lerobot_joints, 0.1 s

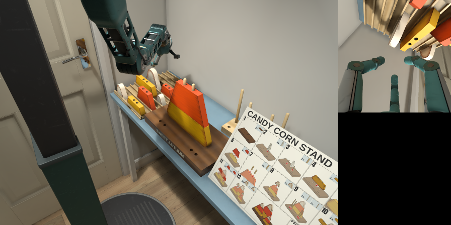R joints -41 18 79 4 -47 -130, 423 417 198, -13 61 -78, -99 -11 8, 52, tips 0 -35 152, 30 17 152, -30 17 152. Torso joints 827. Base. Camera -94 -629 780, 39 67 -63, 86 -51 -2
{"j1.pos": -41.4, "j2.pos": 18.1, "j3.pos": 78.6, "j4.pos": 3.8, "j5.pos": -47.1, "j6.pos": -130.2, "grip.pos": 35, "thumb_x.pos": 0.0, "thumb_y.pos": -34.7, "thumb_z.pos": 152.4, "index_x.pos": 29.8, "index_y.pos": 17.2, "index_z.pos": 152.5, "middle_x.pos": -29.8, "middle_y.pos": 17.2, "middle_z.pos": 152.4, "t1.pos": 826.9, "forward.pos": 0.0, "left.pos": 0.0, "turn_left.pos": 0.0}

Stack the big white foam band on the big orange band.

{"j1.pos": -43.0, "j2.pos": 21.7, "j3.pos": 70.4, "j4.pos": 4.5, "j5.pos": -41.1, "j6.pos": -130.4, "grip.pos": 35, "thumb_x.pos": 0.0, "thumb_y.pos": -34.8, "thumb_z.pos": 152.3, "index_x.pos": 30.0, "index_y.pos": 17.0, "index_z.pos": 152.4, "middle_x.pos": -30.0, "middle_y.pos": 17.0, "middle_z.pos": 152.4, "t1.pos": 826.9, "forward.pos": -0.1, "left.pos": 0.0, "turn_left.pos": 0.0}
